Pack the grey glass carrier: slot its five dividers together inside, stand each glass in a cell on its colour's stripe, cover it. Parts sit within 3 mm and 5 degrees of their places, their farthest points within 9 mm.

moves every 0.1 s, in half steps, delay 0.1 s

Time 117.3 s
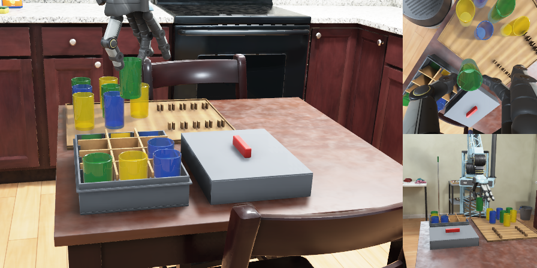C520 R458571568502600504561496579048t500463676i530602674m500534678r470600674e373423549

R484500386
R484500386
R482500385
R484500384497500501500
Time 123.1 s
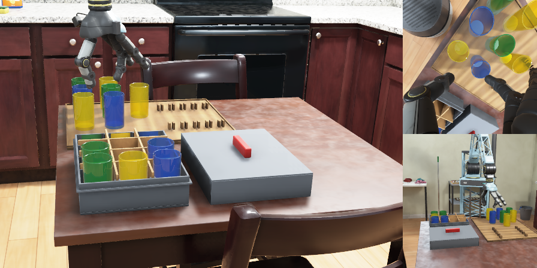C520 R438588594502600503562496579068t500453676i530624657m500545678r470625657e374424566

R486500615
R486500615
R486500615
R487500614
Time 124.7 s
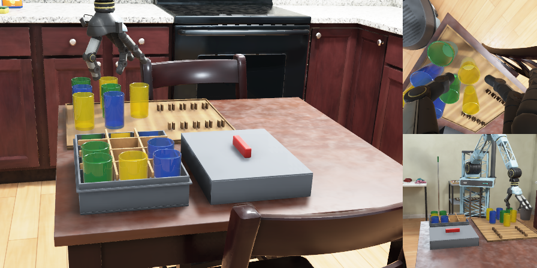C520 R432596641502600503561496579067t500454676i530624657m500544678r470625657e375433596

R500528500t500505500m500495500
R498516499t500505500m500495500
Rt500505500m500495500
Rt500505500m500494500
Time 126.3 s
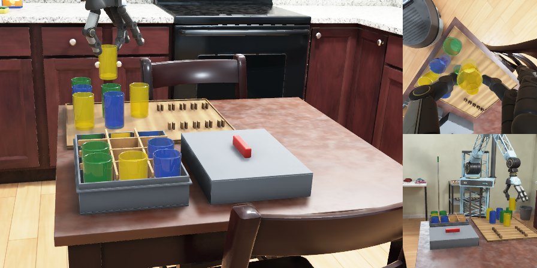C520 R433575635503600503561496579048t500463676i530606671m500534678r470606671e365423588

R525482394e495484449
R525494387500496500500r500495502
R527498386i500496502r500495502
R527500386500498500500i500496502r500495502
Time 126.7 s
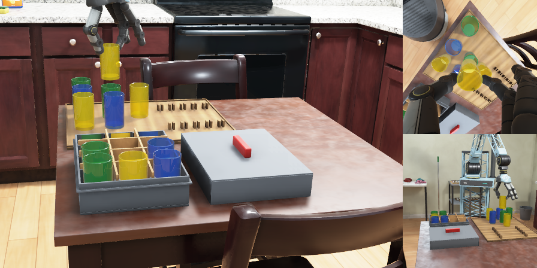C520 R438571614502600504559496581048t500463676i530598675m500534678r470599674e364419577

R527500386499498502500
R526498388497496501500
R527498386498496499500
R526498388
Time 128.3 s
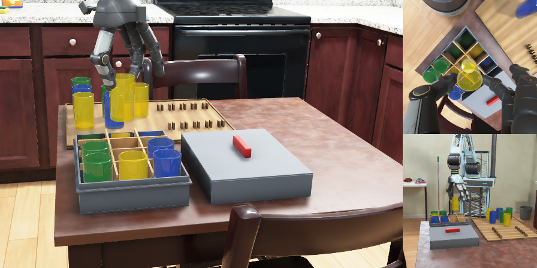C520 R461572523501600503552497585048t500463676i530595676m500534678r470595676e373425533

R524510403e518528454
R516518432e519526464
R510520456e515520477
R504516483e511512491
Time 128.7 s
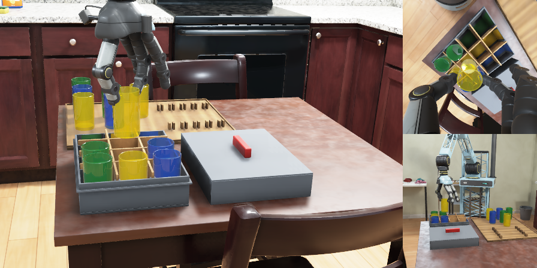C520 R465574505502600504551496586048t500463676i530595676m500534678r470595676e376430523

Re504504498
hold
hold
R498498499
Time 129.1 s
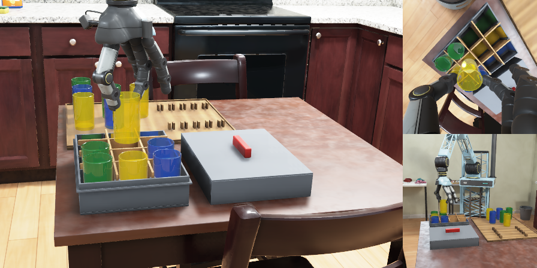C520 R466576504502600503551496586048t500463676i530595676m500534678r470595676e377432522

hold
hold
hold
R500498500
hold
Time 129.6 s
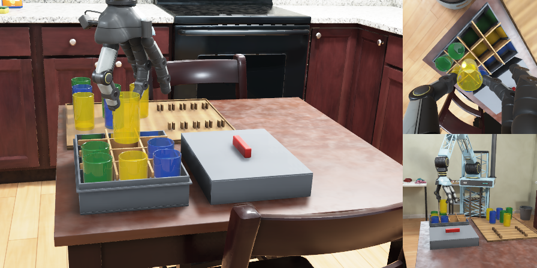C520 R465576504502600503551496586048t500463676i530595676m500534678r470595676e377431522

hold
R500498500502500501500
hold
R500506500
R503522502
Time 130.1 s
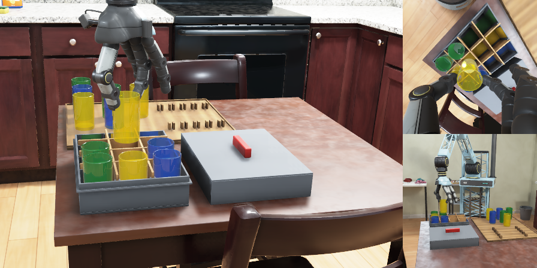C520 R465576504502600504551496586048t500463676i530595676m500534678r470595676e377431521

R505542503
R504562501499500502500
R502572501
R500578500
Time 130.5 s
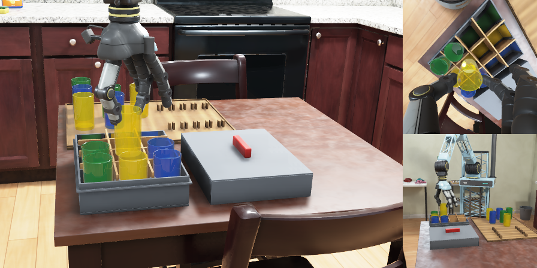C520 R466585504501600503551497586048t500463676i530595676m500534678r470595676e381436520

R500572500
R498560499
R498542499
R500528500
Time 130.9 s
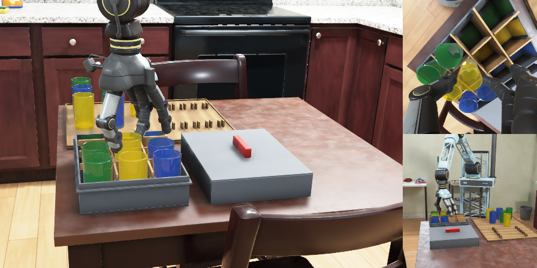C520 R466599504500600503551497586048t500463676i530595676m500534678r470595676e388443519

R500516500
hold
hold
hold
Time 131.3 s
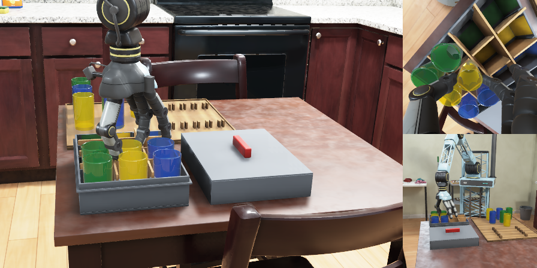C520 R466602504501600503551497586048t500463675i530595676m500534678r470595676e390446518

hold
hold
R500500500
R502500501
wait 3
R500502500t500507499m500489498
Rt500501500m500499500
Rt500499500m500501500
hold
Rt500499500
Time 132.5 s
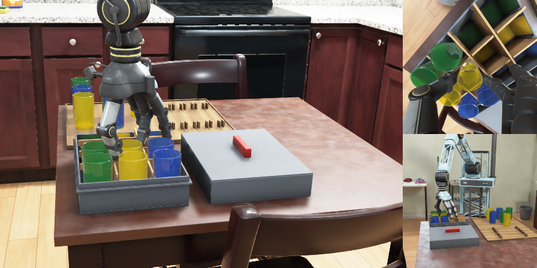C520 R466602504501600503551497586052t500461676i530595676m500536678r470595676e390446518

R500498500t500499500m500501500
R500484500t500495500i500502499m500505500r500502499
R499466502t500490500i500515492m500510500r500514492
R496446507t500492500i500517491m500507500r500517491
R491438518t500496500i500516490r500516490
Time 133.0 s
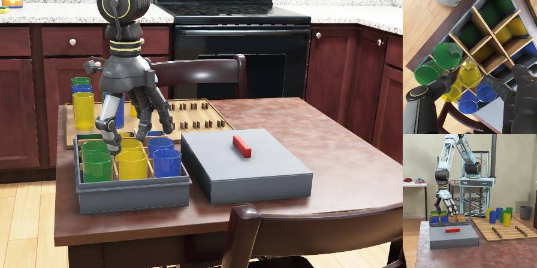C520 R466598505501600503551497586064t500455676i530603672m500543678r470603672e388444518

R482448546i500514490r500514491e471456536
R470466574i500512490r500512491e475458548
R462482597i500509492r500509493e480462556
R458492604e481466557
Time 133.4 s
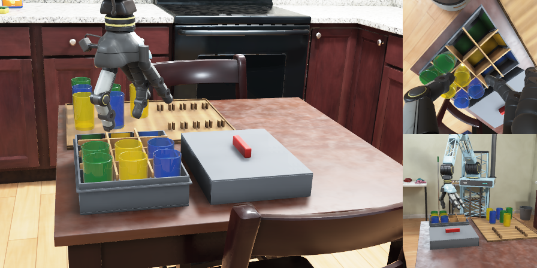C520 R462589515501600503551497586068t500453676i530620660m500544678r470622660e383435525

R457498608i500503498r500503497
R457502608
R457500608
R454500609r500503497
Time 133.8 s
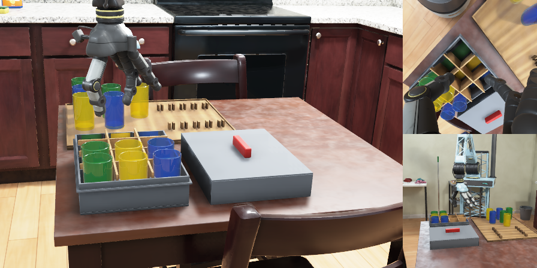C520 R453588537501600503551497586068t500453676i530625657m500544678r470622659e379429537

R456498610r500504496
R456500610
R457500608503500499500
R457500608r500503497
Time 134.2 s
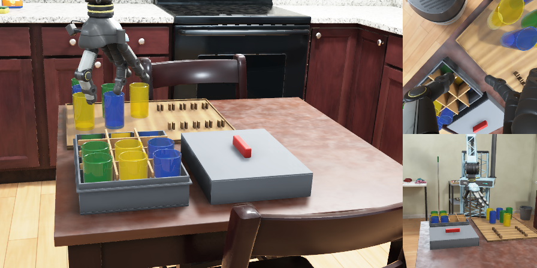C520 R444588559501600503551497586068t500453676i530625657m500544678r470622660e375425548

R458500607
R457500608
R457500608
R457498608r500503497
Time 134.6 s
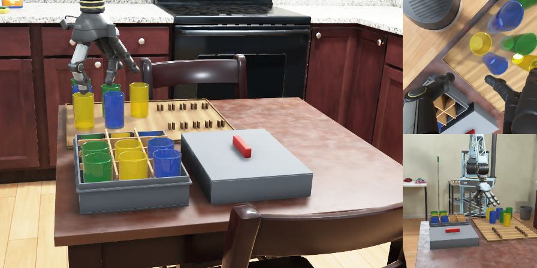C520 R435588581502600503551496586068t500453676i530625657m500544678r470621660e372422560

R455498607
R454500609e477496567
R456500610r500503497e477498567
R457498608e479498565
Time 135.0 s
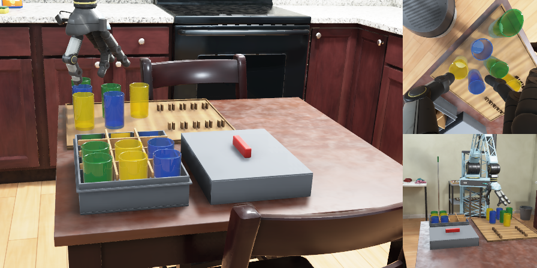C520 R426588603501600503551496586068t500453676i530625657m500544678r470620661e368421573

R458498607r500503497e479500561
R458502607r500503497
R459510602r500503497
R464518591r500503497
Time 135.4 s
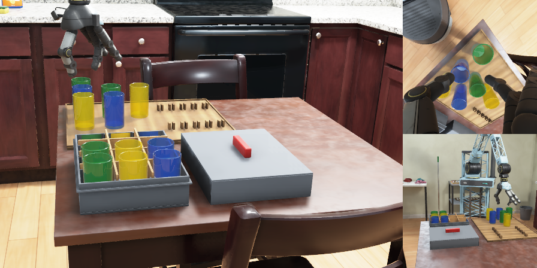C520 R417588625502600503551497586068t500453676i530625657m500544678r470617663e363421586

R475528560
R486532532r500505496
R496522509
Rr500506495
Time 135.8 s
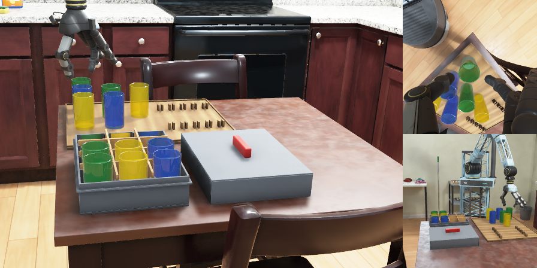C520 R412594636501600503551497586068t500453676i530625657m500544678r470617663e363425596

Rr500505496
Rr500504496
hold
R500508500500498500500t500503500m500496500
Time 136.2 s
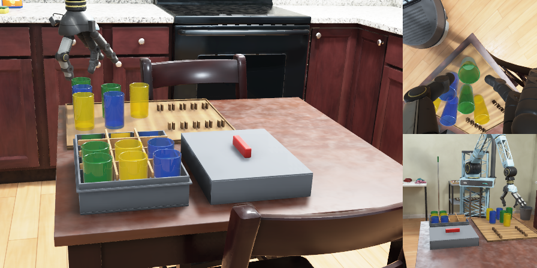C520 R412594636501600503551496586068t500453676i530625657m500544678r470623659e364425596

R499522497t500505500m500495500
R499532497m500495500
R501532498t500505500m500495500
R500522500501500498500t500505500m500495500
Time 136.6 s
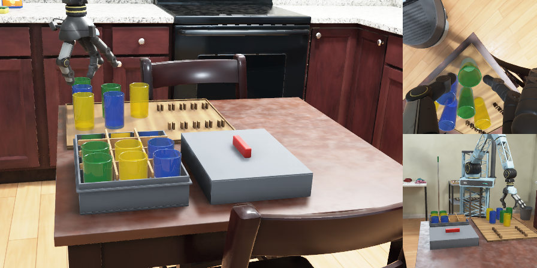C520 R412599635501600503550497586060t500457676i530625657m500540678r470624657e366427597

R500510500t500505500m500495500
Rt500505500m500495500
Rt500501500m500498500
Rt500505499i500498501m500490498r500498502
Rt500510498i500495505m500482495r500493506
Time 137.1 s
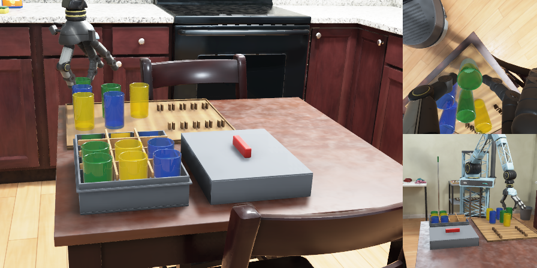C520 R412601635502600504550496586052t500461676i530624657m500536679r470624657e368429598

R500490500t500514497i500493506m500478494r500493506
R500472500i500492506m500480494r500492506
R500444500t500515496i500492506m500479494r500492506
R499414497i500492506r500492506
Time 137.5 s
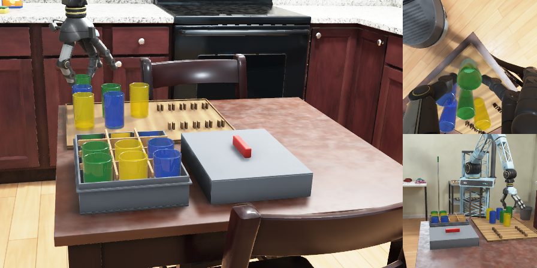C520 R412597636502600504550496586049t500462676i530615665m500534678r470616664e366428598

R500400493i500492505r500492505
R501402488i500492505r500492505
R508418469t500514497i500492505r500492505
R516438439i500492504r500492505
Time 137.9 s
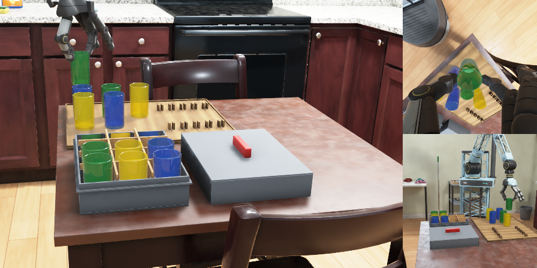C520 R413578634502600504550495586049t500462676i530606671m500534678r470606671e356418589

R525460408
R530480390
R533492385i500495502
R531498384
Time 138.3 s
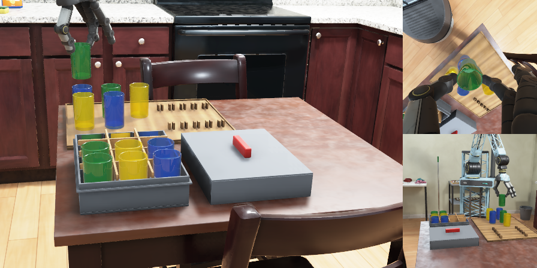C520 R418571616502600504550495586049t500462676i530599674m500534678r470599675e352412578

R530500383
R531500384e508498459
R531500384
R531500384
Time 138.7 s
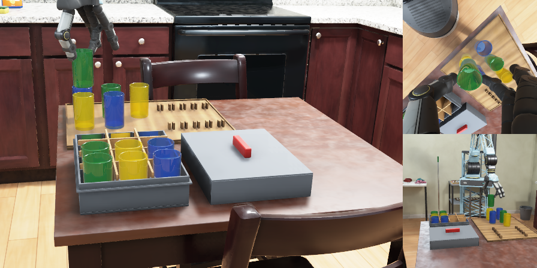C520 R424571592502600505550495586049t500462676i530595676m500534678r470599675e353411567

R530500383
R532500382
R531500384
R531500384
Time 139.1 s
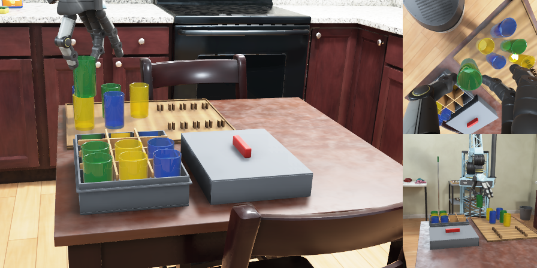C520 R431571568502600505550495586049t500462676i530595676m500534678r470599675e356412557

R531500384
R531498384
R531498384497500501500
R531500384
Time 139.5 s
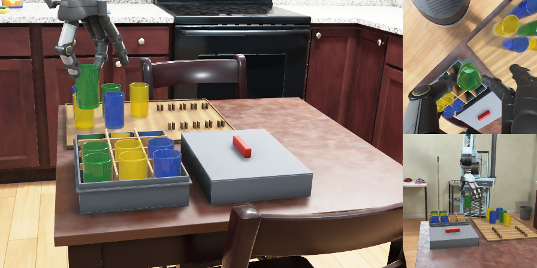C520 R437571545502600505550495586049t500462676i530595676m500534678r470599675e359414547

R529504387
R527508391
R524514410
R516522439
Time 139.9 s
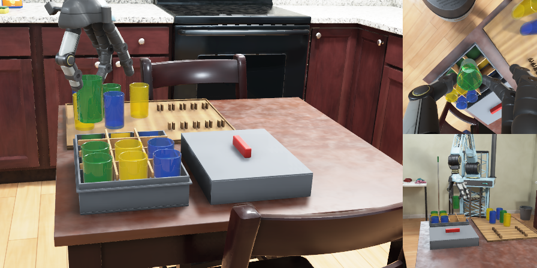C520 R444572522501600504550496586049t500462676i530595676m500534678r470599675e364418537

R508520469
R503510488
hold
hold
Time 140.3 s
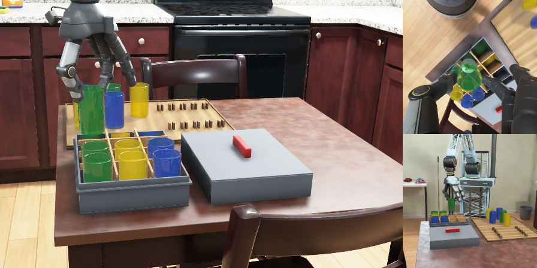C520 R445576516501600504550496586049t500462676i530595676m500534678r470599675e367421532

hold
R502514501
R502530501
R503554499
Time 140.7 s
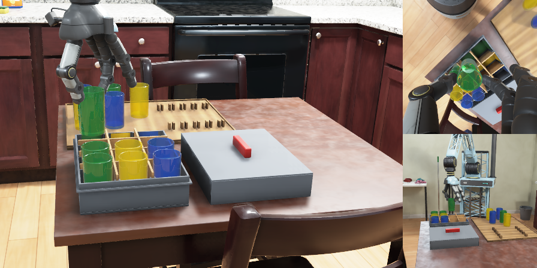C520 R445577516502600504550496586049t500462676i530595676m500534678r470599675e368421532

R502568501502500501500e543534490
R500576500e548540489
R500576500e544540488
R500564500
